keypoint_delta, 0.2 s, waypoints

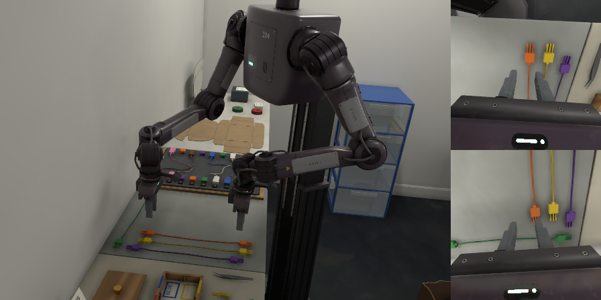R -201 771 1171, 0 100 1, -15 1 -99, 32. L 94 772 1126, 0 100 0, -15 0 -99, 32. Base. Camera 852, 2 42 91, 100 -6 0

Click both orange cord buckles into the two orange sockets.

R500500501500500499500500499 L500500500500500500500500500 B501504520
